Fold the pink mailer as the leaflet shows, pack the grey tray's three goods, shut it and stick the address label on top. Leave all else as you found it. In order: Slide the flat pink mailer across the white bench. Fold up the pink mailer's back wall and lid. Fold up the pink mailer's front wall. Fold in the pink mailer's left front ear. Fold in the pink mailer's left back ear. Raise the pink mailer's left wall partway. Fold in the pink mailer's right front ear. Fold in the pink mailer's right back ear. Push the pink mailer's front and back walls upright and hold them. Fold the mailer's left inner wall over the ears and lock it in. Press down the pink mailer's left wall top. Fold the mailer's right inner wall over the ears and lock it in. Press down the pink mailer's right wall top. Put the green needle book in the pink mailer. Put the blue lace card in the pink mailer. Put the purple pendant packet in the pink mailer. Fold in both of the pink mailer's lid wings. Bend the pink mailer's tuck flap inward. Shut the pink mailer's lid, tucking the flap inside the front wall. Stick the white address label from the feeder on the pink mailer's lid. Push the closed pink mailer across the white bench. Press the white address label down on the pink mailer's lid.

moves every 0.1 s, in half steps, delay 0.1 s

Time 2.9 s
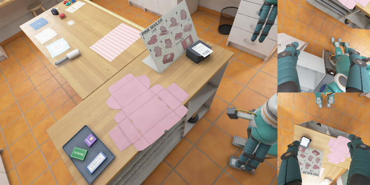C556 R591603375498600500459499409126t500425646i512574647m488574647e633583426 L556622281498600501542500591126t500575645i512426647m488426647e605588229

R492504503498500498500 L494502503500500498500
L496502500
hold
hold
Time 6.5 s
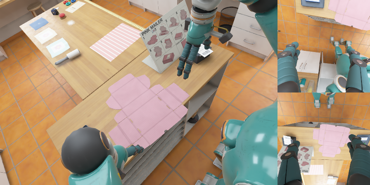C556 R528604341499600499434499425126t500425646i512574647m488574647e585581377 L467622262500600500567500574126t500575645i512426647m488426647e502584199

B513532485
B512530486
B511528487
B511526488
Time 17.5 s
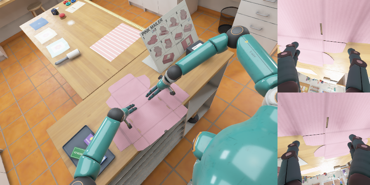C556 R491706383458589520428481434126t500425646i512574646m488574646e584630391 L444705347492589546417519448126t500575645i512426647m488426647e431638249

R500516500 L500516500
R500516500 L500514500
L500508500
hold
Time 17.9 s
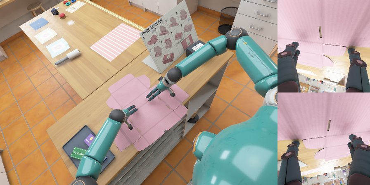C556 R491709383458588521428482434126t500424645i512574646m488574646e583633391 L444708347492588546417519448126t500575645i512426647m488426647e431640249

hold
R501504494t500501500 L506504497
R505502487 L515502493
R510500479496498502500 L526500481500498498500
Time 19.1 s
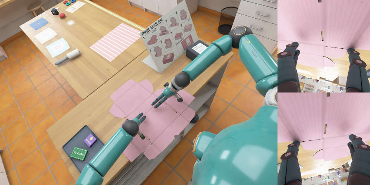C556 R498708371456588516434481427126t500426646i512574646m488574646e587631391 L457708332487588545422519440126t500575646i512426647m488426647e430639242

hold
L500500500
Rt500499500
R498498500 L498494500t500496499i500504500m500504500
R497484494498498498500 L485460493500500496500t500489499i500512500m500512500
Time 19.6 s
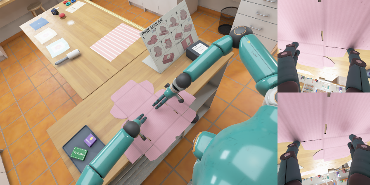C556 R499708370457589516435482426126t500426646i512574646m488574646e588631391 L458708331487589545422519440126t500574646i512426647m488426647e430639241

R497470488500494496500 L473426486499498492500i500512500m500512500
R495462484499492494500 L466430485500494482500t500490500i500511500m500511500
R494466482499492494500 L466458485499492470500t500492500i500511500m500511500
R494480478499490492500 L467480487499490464500i500511500m500511500
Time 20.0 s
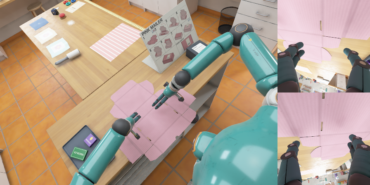C556 R498702367459590514437483424126t500425646i512574646m488574646e587628391 L452696328494590544426526438105t500562645i512440647m488440647e429632235

R493494472499488490500 L469490489501490464500t500494500i500511500m500511500
R491502469499486488500 L473498488501490464500t500494500i500511500m500511500
R491502469499486490500 L475498490501490464500t500493500i500511500m500511500
R491502469499486490500 L475502490498490462500t500492500i500511500m500511500
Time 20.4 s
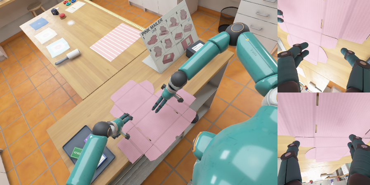C556 R497701361464593510444487418126t500425646i512574646m488574646e582626390 L447693326515588544440544433084t500554646i512453647m488453647e430631227

R493504469501486488500 L475504490498490462500t500491500i500512500m500512500
R491504469501486488500 L475504490501490464500t500491500i500512500m500512500
R491504469499486490500e465492489 L475504488501492464500t500491500i500512500m500512500
R491504469499486490500 L477502488499492464500t500492500i500512500m500512500
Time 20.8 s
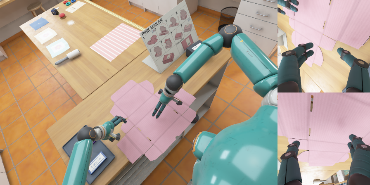C556 R495702354471595507452491413126t500425646i512574646m488574646e575625388 L441693324536581546460558429061t500544646i512466647m488466647e430635224

R491504469499484488500 L477504490499490464500t500489500i500513500m500513500
R491502471499484488500 L477502492499490464500t500488500i500513500m500513500
R491502469499486490500 L477506490499490464500t500488500i500506500m500506500
R491502469499486490500 L479506490501490464500t500488500i500506500m500506500
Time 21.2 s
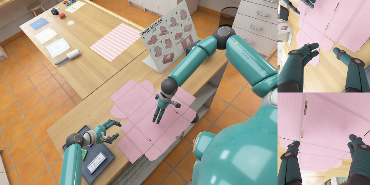C556 R494702347478598503461494408126t500425646i512574646m488574646e567624386 L437694322553570548481565426034t500532646i512481647m488481647e430641223

R493504469499486488500 L479506492501490464500t500487500
R491504469501486488500 L479506494499490464500t500496499i500502499m500502499
R491504469501486490500 L482508496499490464500t500494498i500507498m500507498
R491504469499486490500 L486512497499490464500t500496500i500501500m500501500e510556517
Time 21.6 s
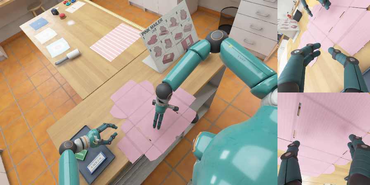C556 R492703340486599501471497404126t500425646i512574646m488574646e560625382 L432694321566554552504567426019t500521645i512484647m488484647e430648225

R491504469499486490500 L488512501499490464500t500494499i500504499m500504499e514566519
R491504469499486490500 L490516503499490464500t500487496i500508497m500508497e516566523
R493508469499486488500 L495518507501490464500t500499500i500499500m500499500e519564526
R494512474499488492500 L499520510501490464500e523564530
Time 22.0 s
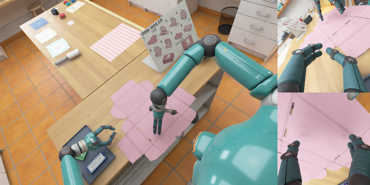C556 R490704334494600500481498402126t500425646i512574646m488574646e552626378 L430697321574535557527562426004t500512643i512490645m488490645e432661230

R494516482501492494500 L501522514499490464500t500505503e525560534
R497520486499494494500 L504526518499490464500i500497501m500497501e528558538
R497520486500494496500 L506524518499490466500e527550536
R499512490500496498500 L505516510500494478500e518530522
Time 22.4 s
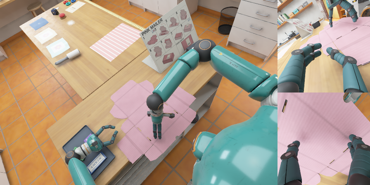C556 R490708329499600499487499401126t500425646i512574646m488574646e547628375 L430701324577514562548551429013t500516646i512486646m488486646e438674237

R500504496 Le507510507
L500500500
hold
hold
R502506500
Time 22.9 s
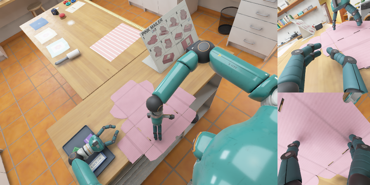C556 R490709329500600499488499401126t500425646i512574646m488574646e546629374 L430702325577509563552548430013t500516646i512486646m488486646e440678240

R506512501502502500500
R508514499509502507500
R506508495516500517500
R505502493520500520500
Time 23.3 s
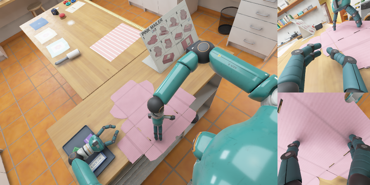C556 R490711329498600502487502401126t500425646i512574646m488574646e546629374 L430702325577510563552548430013t500516646i512486646m488486646e440678240

R506500495522500520500
R504500496522500518500i500500501e484480483
R504500496522500518500m500500501
R504500496524500520500
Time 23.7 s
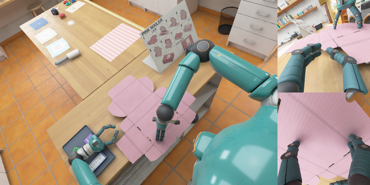C556 R491711328483597517486515402126t500425646i512574646m488574646e544626372 L430702325577510563552548430013t500516646i512486646m488486646e440677240

R504502496524500520500i500499501
R504500496522500520500
R504500496520500518500m500499500 L504500504
R502502496513500511500i500498500 L526502524
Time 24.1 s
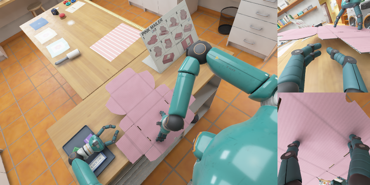C556 R492711327469590532483528405126t500425646i512575647m488575647e540624368 L430702325577510563552548430013t500516646i512486646m488486646e440677240

R500502498506500503500m500499500 L552504543
L563504552
L563502550502500498500
Ri500499500 L561502547
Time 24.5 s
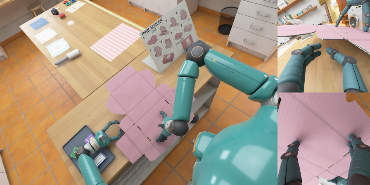C556 R492711327465586537482532407126t500425646i512574647m488574647e538625366 L439702332577510563552548429013t500516646i512486646m488486646e442681239

L556500541502500498500e509514505
L541490526
R498502502500500500500 L523482508502500502500
R498500504494500497500 L504488502509506511500
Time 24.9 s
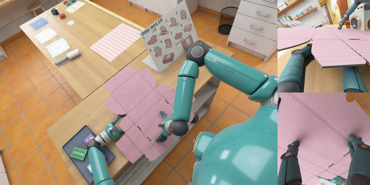C556 R492711327465586537482532407126t500425646i512574646m488574647e538625366 L451702341577508563553548430013t500516646i512486646m488486646e444684240

R498500504485498493500 L496498504514514519500
R499502506479496494500 L493504507516516525500
R497504506479496494500i500501500 L492506505515516527500
R497504506478496496500 L494506505515518527500
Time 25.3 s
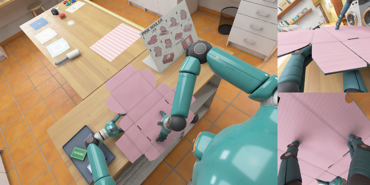C556 R492710327467590528485524404126t500424645i512573646m488574647e543625370 L451701341580512558541560431013t500516646i512486646m488486646e443682244

R497506506476496498500 L496504504515520529500
R499508508474496498500t500503501 L496508504513518531500
R499510510472496501500 L498508504513518531500
R499514510470496503500t500505502i500499500 L502508502513516531500
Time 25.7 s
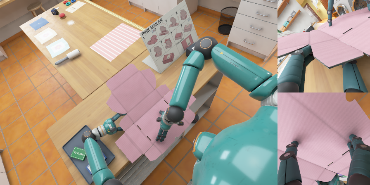C556 R491710328469594515487511401126t500422644i512575646m488574647e549625376 L450703342583523550519573434013t500516646i512485647m488486646e443678251

R501514508468498505500t500506503 L504508502511514533500
R501514506473498509500t500507503 L506504497513512533500
R502514504477498510500 L508496497517510533500e485490469
R504514502485500513500t500508503 L509488493523508530500i500496502e484492457
